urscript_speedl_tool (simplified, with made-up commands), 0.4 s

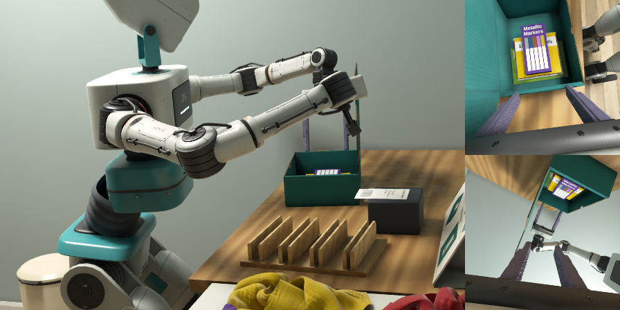R 216 273 1671, 9 23 97, -97 22 4, 51. L 232 463 1996, -6 94 -35, -98 0 18, 100. Base. Camera 552, -2 23 97, 100 8 0

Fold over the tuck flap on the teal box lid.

right: speedl(in_tool([-0.021, -0.125, 0.011, 0.23, -0.25, 0.53]), a=5)
right: rq_move(154)
left: speedl(in_tool([0.000, 0.000, 0.000, 0.00, 0.00, 0.00]), a=5)
left: rq_move(57)
set_base([0.000, 0.000, 0.000])
